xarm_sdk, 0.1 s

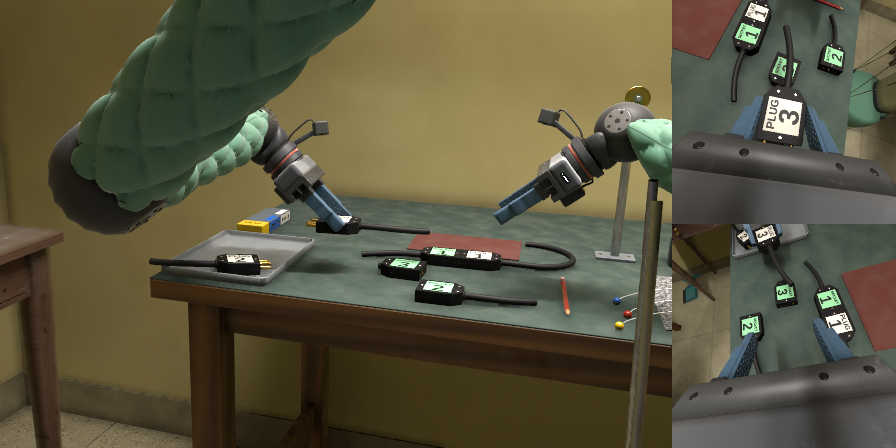R 741 222 930, 10 77 -63, 99 -13 0, 74. L 765 493 891, -1 -72 -69, -100 1 0, 54. Camera -366 298 1174, 95 17 -25, 18 -98 2
right.set_servo_cartesian([741.5, 222.1, 929.8, 179.9, -50.8, 82.7])
right.set_gripper_position(573)
left.set_servo_cartesian([765.4, 493.1, 891.0, 179.8, -46.5, -90.3])
left.set_gripper_position(418)

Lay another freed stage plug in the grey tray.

right.set_servo_cartesian([741.8, 222.2, 929.4, 179.9, -50.8, 82.7])
left.set_servo_cartesian([770.1, 548.6, 892.0, 180.3, -46.2, -88.1])
left.set_gripper_position(306)
